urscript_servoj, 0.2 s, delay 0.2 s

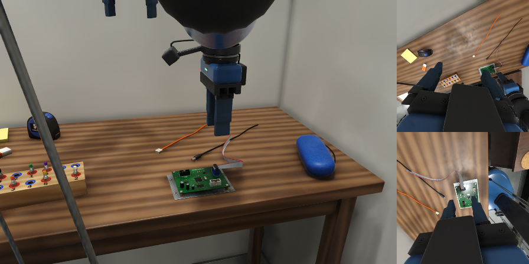R joints -14 6 85 0 -91 71, 459 -121 121, 0 0 -100, -84 -55 0, 40. L joints -11 28 87 0 -115 11, 579 123 311, 0 0 -100, 0 -100 0, 94. Torso joints 831. Camera -94 -269 360, 86 29 -41, 33 -95 1
servoj([-0.2465, 0.0981, 1.4851, -0.0023, -1.5812, 1.2346]) # right
rq_move(146) # right
servoj([-0.1846, 0.4920, 1.5191, 0.0001, -2.0100, 0.1846]) # left
rq_move(0) # left
set_torso([0.831])

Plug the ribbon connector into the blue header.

servoj([-0.2466, 0.0991, 1.4991, -0.0024, -1.5992, 1.2348]) # right
rq_move(145) # right
